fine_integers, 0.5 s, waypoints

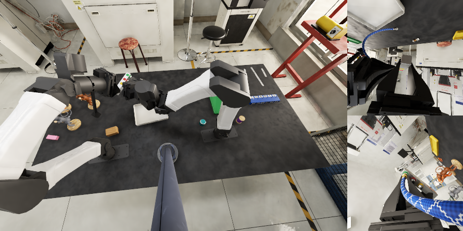R 347 108 202, 82 57 -2, -29 39 -87, 11. L 304 192 189, 63 -44 -64, 63 77 8, 21. Camera -98 -11 625, 45 -8 -89, -18 -98 0
34720,10774,20206,-11871,10724,-3491,1090,30439,19214,18890,8022,21310,-2711,2147

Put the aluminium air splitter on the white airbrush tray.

35060,10467,20499,-8023,15931,5210,90,30439,19214,18890,7960,21325,-2650,1187
